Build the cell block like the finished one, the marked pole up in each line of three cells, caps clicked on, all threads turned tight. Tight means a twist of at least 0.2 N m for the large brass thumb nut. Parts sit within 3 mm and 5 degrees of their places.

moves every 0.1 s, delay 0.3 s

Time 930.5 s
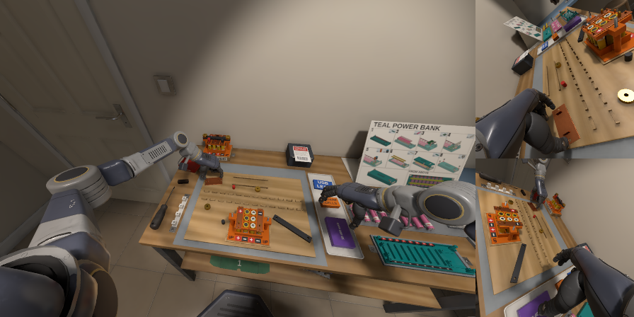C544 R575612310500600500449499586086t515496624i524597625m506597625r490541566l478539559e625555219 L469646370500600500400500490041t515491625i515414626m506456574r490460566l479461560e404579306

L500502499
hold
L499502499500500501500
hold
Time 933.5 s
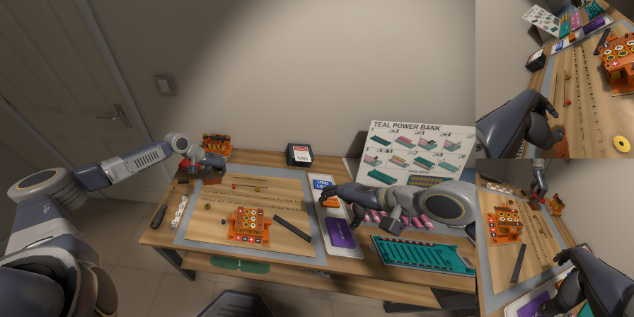C543 R575612310500600500449499586086t515496624i524597625m506597625r490541566l478539559e625555219 L479629356500600501410500456013t515474624i515437625m506457573r490460565l479461559e393567299

L515492477500484499500t500496500i501505500
L516493476500483499500t500496500i501505500
L519494472500481499500t500496500i501505500
L524495465500476499500t500496500i501505500
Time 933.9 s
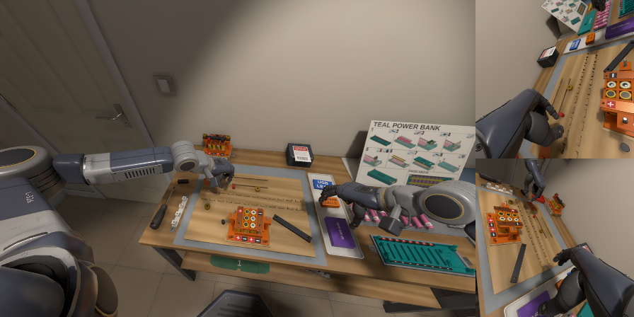C543 R575613310500600500449499586086t515496624i524597625m506597625r490541566l478539559e625555219 L488624343501600502426502433004t515468624i516443626m506457574r490460566l479461559e395557301

L529496460500472500500t500496500e551514536
L530497460501472500500t500496500e569512538
L526501464502474500500t500496500i500501500e572513531
L518507472501480500500t500495500e558513519
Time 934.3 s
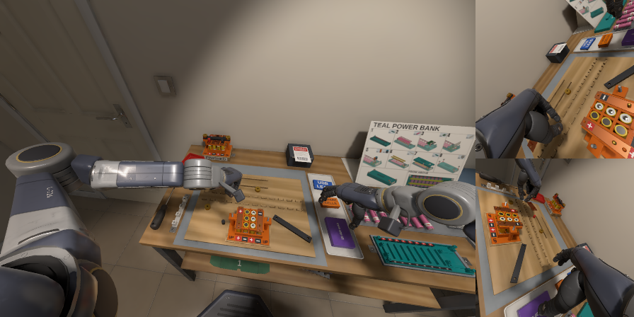C543 R575613310500600500449499586086t515496624i524597625m506597625r490541566l478539559e625555219 L498622330501600502452503412000t515463624i517448626m506457574r490460566l479461559e409563312

L511511482500488500500t500495498i500506498
L504513491500494500500t500495498m500500497r500499498l500500498
L499511497r500500497
L499506499m500500497r500500497l500500497
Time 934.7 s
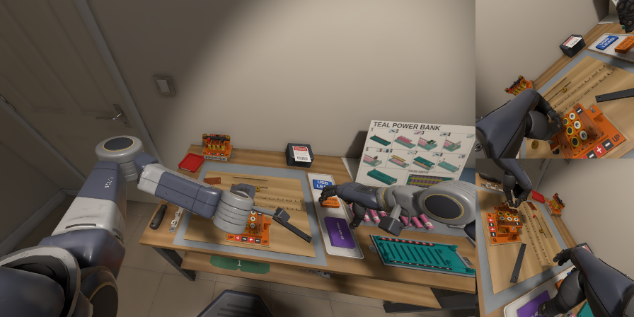C543 R575612310500600500449499586086t515496624i524597625m506597625r490541566l478539559e624555219 L507622316501600505484505401000t515460625i517449626m506457574r490460566l479461559e433568321

Lm500500497r500500497
Li501503499l500499498
Lr499499499
Lt501496498i501502499
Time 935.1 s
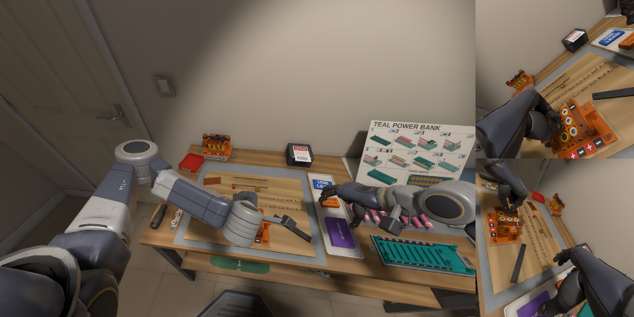C543 R575612310500600500449499586086t515496624i524597625m506597625r490541566l478539559e625555219 L508626315501600505487505401000t515461624i517450625m506457571r490460563l479461557e436570321

R499499499 Lt500496499i500501500l501500501
Lt500496499m500500501r500500501l501501501
hold
Lt500495498i500503499
L498500500i500503499m500500499r500500499l500500499
